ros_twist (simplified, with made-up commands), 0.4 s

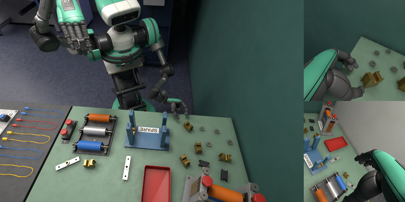R 443 -224 536, 0 0 -100, 100 0 0, 96, tips 15 -12 123, 21 106 124, 4 106 125, -13 107 122, -28 104 102. L 626 168 61, 80 11 -59, 15 -99 1, 44, tips 15 -17 125, 24 -76 126, 6 -76 125, -10 -40 66, -21 -39 59. Base. Camera 1024 -222 849, -57 27 -78, 41 91 1

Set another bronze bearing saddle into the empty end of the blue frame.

right_twist: {linear: {x: 0.000, y: 0.000, z: 0.000}, angular: {x: 0.00, y: 0.00, z: 0.00}}
right_gripper: {position: 0.096}
right_thumb: {thumb_x: 0.000, thumb_y: 0.000, thumb_z: 0.000}
right_index: {index_x: 0.000, index_y: 0.000, index_z: 0.000}
right_middle: {middle_x: 0.000, middle_y: 0.000, middle_z: 0.000}
right_ring: {ring_x: 0.000, ring_y: 0.000, ring_z: 0.000}
right_little: {little_x: 0.000, little_y: 0.000, little_z: 0.000}
left_twist: {linear: {x: 0.029, y: 0.005, z: -0.014}, angular: {x: 0.00, y: 0.00, z: 0.00}}
left_gripper: {position: 0.044}
left_thumb: {thumb_x: 0.000, thumb_y: 0.000, thumb_z: 0.000}
left_index: {index_x: 0.000, index_y: 0.000, index_z: 0.000}
left_middle: {middle_x: 0.000, middle_y: 0.000, middle_z: 0.000}
left_ring: {ring_x: 0.000, ring_y: 0.000, ring_z: 0.000}
left_little: {little_x: 0.000, little_y: 0.000, little_z: 0.000}
cmd_vel: {linear: {x: 0.000, y: 0.000}, angular: {z: 0.000}}
